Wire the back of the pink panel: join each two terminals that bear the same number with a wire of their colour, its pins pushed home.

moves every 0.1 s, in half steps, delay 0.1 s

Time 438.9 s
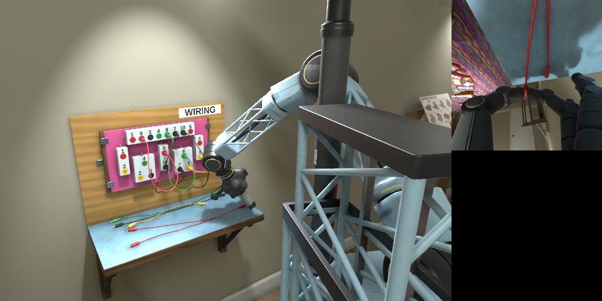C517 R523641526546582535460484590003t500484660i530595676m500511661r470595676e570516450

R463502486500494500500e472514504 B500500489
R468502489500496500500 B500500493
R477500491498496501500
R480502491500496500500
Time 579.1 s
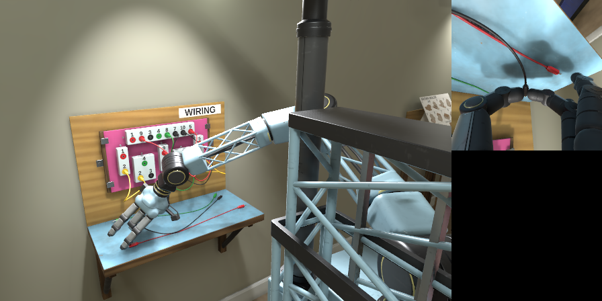C517 R424642485446583518457491410004t500483658i530594677m500511660r470595677e572546473

R510500509500502500500 B500500507
R513502512 B500500512
R513502514500502500500 B500500517
R518502517500504500500 B500500520
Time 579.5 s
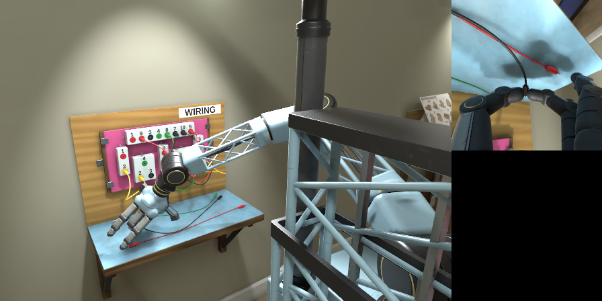C517 R423642484446583517457491410004t500483658i530594677m500511660r470595677e571546473

R522500522 B501500522
R525500526500506500500e507502502 B501500522
R528502533500506500500 B501500520
R530502535500506500500 B501500516
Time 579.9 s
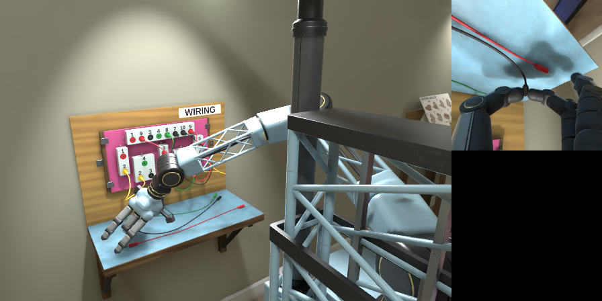C517 R419642480446583516460491409004t500483658i530594677m500511660r470595677e568546473

R530500536500506500500 B500500510
R529500534500506500500
R526502531500506500500
R524502525500504500500
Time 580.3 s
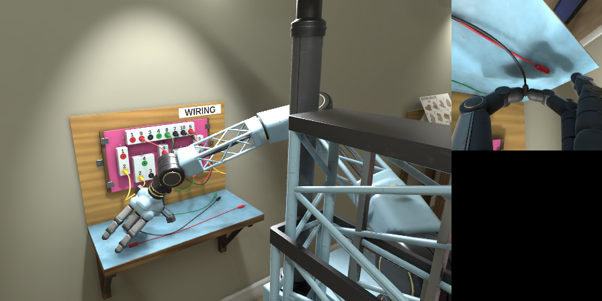C517 R421642481446583516459491409004t500483658i530594677m500511660r470595677e569545473

R516500515
R508500506500502500500e492504500
R502500501
hold
